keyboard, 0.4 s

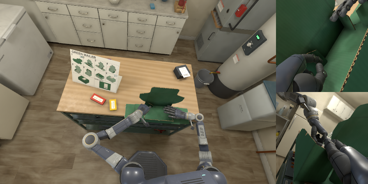R 364 1081 319, -64 77 3, -73 -62 29, 28, tips 49 106 74, 27 143 97, 4 154 102, -17 145 97, -40 124 84. L 154 1071 356, 12 98 15, -62 19 -76, 0, tips 33 -78 94, 29 -111 121, 5 -40 64, -10 -37 59, -22 -38 54. Base. Camera 1972, 8 89 45, 100 -9 0

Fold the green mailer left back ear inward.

R> z2 L> a38 f1 s6 e16
